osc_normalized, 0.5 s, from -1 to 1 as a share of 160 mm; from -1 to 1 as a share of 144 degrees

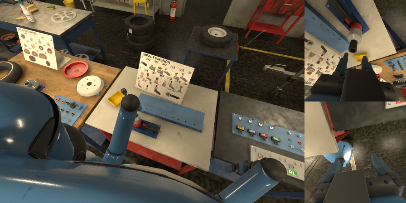R 291 -366 976, 0 0 -100, 0 -100 0, 94. L 402 268 1070, 31 24 -92, -62 78 -1, 43. Base. Camera 90 35 1723, 52 18 -83, 34 -94 1

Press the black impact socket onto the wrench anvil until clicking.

[0.000, 0.000, 0.000, 0.000, 0.000, 0.000, -1.00, -0.001, 0.579, 0.091, 0.018, -0.019, 0.136, 0.08, 0.000, 0.000, 0.000]
